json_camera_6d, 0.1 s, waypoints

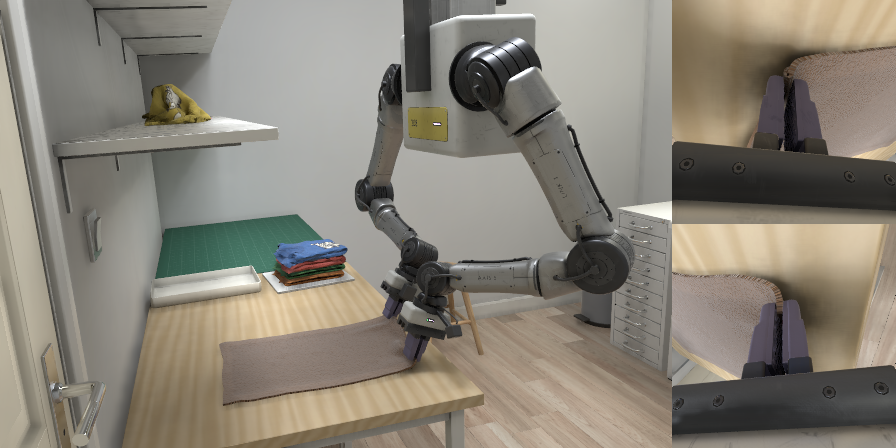R 141 234 1442, -43 90 7, 87 39 30, 4. L 167 281 1206, -30 95 12, -92 -26 -29, 6. Base. Camera 576, -6 -97 -22
{"right": {"position": [0.141, 0.234, 1.442], "rotation": [-0.248, -0.189, 0.950, 0.867, 0.394, 0.304], "gripper": 0.004}, "left": {"position": [0.167, 0.281, 1.206], "rotation": [0.248, 0.196, -0.949, -0.920, -0.259, -0.294], "gripper": 0.006}, "base": [0.000, 0.000, 0.000]}

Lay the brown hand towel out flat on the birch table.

{"right": {"position": [0.141, 0.234, 1.442], "rotation": [-0.248, -0.189, 0.950, 0.868, 0.392, 0.305], "gripper": 0.001}, "left": {"position": [0.166, 0.281, 1.206], "rotation": [0.247, 0.194, -0.949, -0.949, -0.149, -0.278], "gripper": 0.007}, "base": [0.000, 0.000, 0.000]}
